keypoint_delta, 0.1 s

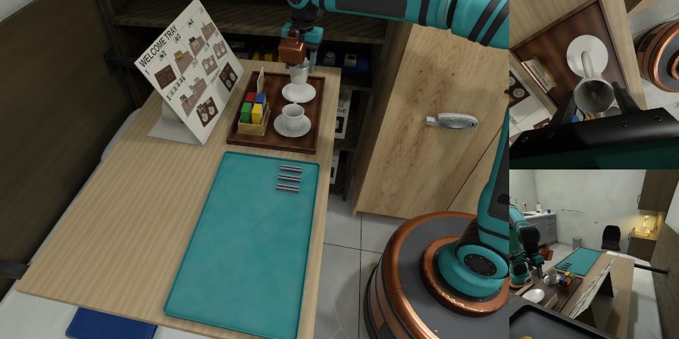R 117 579 942, 0 100 -1, 92 0 -40, 64. Camera 727, -3 74 67, 100 4 0

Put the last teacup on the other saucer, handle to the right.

R509546540502500485500500517
